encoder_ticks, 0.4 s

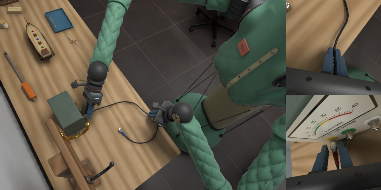R joints 77 39 -95 101 -112 30 61, 838 1 39, 40 64 -66, 28 -77 -58, 23. L joints 26 39 -46 139 -143 89 25, 545 66 38, 39 -36 -85, -68 -73 0, 4. Torso joints 622. Camera 764 326 897, -22 -39 -90, -96 26 12
2922,2493,963,3200,776,2390,2743,23,2342,2490,1523,3629,426,3058,2333,4,622

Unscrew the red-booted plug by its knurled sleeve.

2800,2515,1083,3157,1147,2285,2442,0,2342,2490,1523,3630,426,3058,2333,0,622
